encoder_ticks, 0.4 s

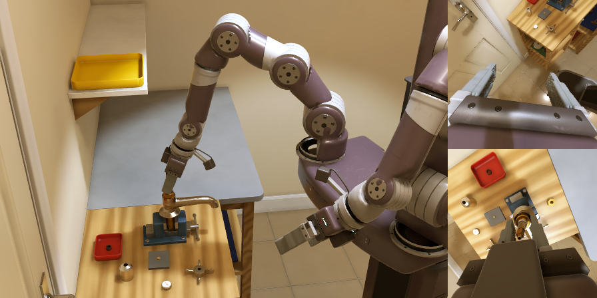R joints 34 37 15 113 0 -5 0, 407 -428 968, 28 -19 -94, -57 -83 0, 32. L joints 14 -19 26 145 84 36 12, 321 118 1150, 46 -49 -74, -89 -29 -36, 94. Torso joints 812. Base. Camera 809 804 1871, -36 -77 -52, -91 42 0
2440,2468,2224,3332,2049,1992,2046,32,2205,1833,2346,3692,3008,2456,2180,94,812,0,0,2048

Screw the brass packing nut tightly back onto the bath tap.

2439,2427,2209,3350,2065,2029,2032,32,2206,1833,2346,3693,3008,2457,2180,94,812,0,0,2048
